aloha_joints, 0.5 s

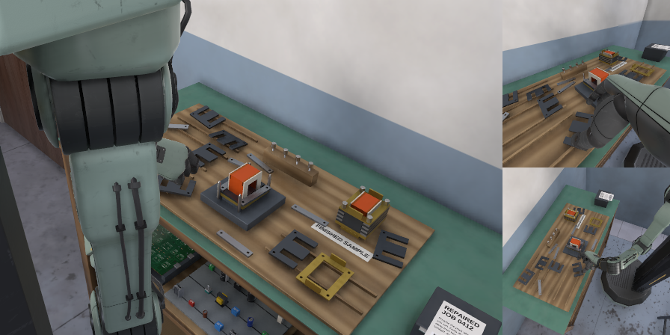R joints -59 1 121 -48 -103 113, 453 280 91, 50 34 -79, 50 -86 -6, 51, tips 20 8 149, 20 104 150, 8 52 90, -13 48 80. Torso joints 653. Base. Camera -172 -339 744, 68 44 -59, 59 -80 9
[-1.024, 0.009, 2.117, -0.844, -1.794, 1.971, 0.44, 0.020, 0.008, 0.149, 0.020, 0.104, 0.150, 0.008, 0.052, 0.090, -0.013, 0.048, 0.080, 0.653, 0.000, 0.000, 0.000]

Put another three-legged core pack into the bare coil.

[-1.025, 0.018, 2.132, -0.848, -1.810, 1.953, 0.44, 0.020, 0.008, 0.149, 0.020, 0.104, 0.150, 0.008, 0.052, 0.090, -0.013, 0.048, 0.080, 0.623, 0.000, 0.000, 0.000]
